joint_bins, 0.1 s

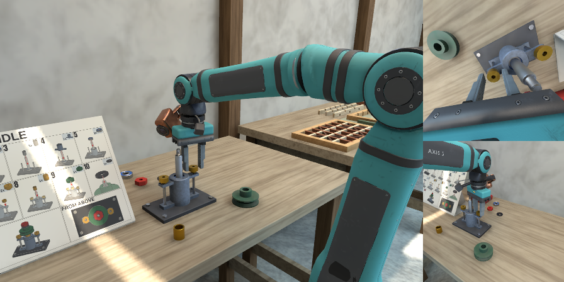R joints -9 -15 117 0 78 14, 489 68 113, 0 1 -100, 9 100 1, 37. Base. Camera -325 541 489, 80 -52 -31, -55 -84 0

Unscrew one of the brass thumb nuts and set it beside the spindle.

128 128 128 128 128 170 87 128 128 128
